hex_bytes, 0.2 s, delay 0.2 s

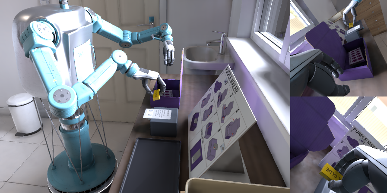R 33 444 888, 29 96 -1, 95 -29 -14, 23, tips 15 27 124, 22 65 125, 4 66 125. L 116 449 1295, -11 97 -22, -32 17 93, 30, tips 15 -24 125, 21 -69 126, 4 -70 126. Base. Camera 586, -2 46 89, 100 4 0

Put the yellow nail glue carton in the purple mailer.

A7484586890B8007C9EA580A7FB80D800800800800800800800800800800800800B00800800800800800800800800800800800800
